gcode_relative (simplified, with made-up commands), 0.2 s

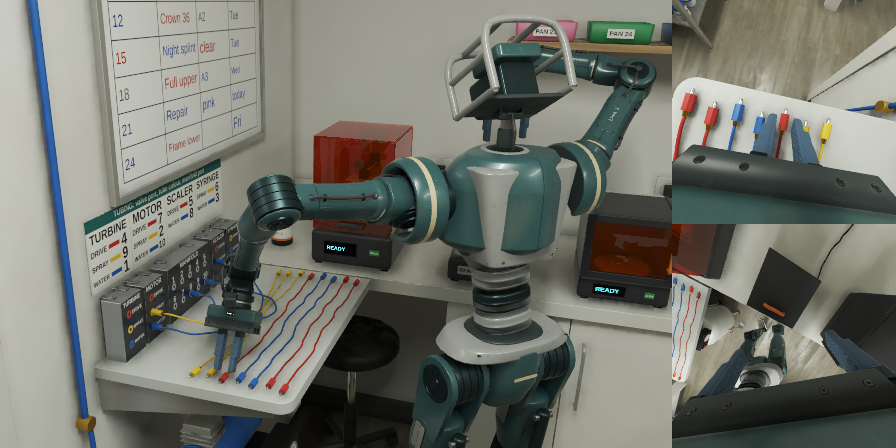R 334 -250 427, 0 0 -100, 0 -100 0, 110. L 133 597 34, -38 34 -86, 67 74 0, 22. Base. Camera -1064 913 773, 85 -41 -33, -42 -91 2

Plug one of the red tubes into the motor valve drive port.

T2 G91 G1 X-1.2 Y1.4 Z-12.8
